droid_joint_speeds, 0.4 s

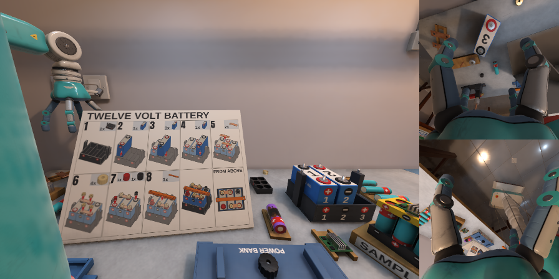R joints 98 97 -81 122 112 -91 -99, 349 -374 283, 0 0 -100, -82 58 0, 126, tips 0 -75 122, 96 0 108, 0 74 123, -98 0 106. L joints 95 143 -103 107 -78 87 -32, 149 661 217, 0 -1 -100, 98 -21 0, 126, tips 0 70 123, 70 0 123, 0 -70 123, -70 0 123. Torso joints 439. Base. Head 46 14. Camera 141 67 282, 67 70 -25, 72 -70 0

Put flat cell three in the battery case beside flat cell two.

[0.01, 0.00, 0.00, 0.00, 0.01, -0.01, 0.00, 0.00, 0.000, 0.000, 0.000, 0.000, 0.000, 0.000, 0.000, 0.000, 0.000, 0.000, 0.000, 0.000, -0.04, -0.24, -0.36, -0.25, 0.01, -0.40, 0.60, 0.01, 0.000, 0.000, 0.000, 0.000, 0.000, 0.000, 0.000, 0.000, 0.000, 0.000, 0.000, 0.000, -0.003, 0.000, 0.000, 0.002, 0.00, 0.00]
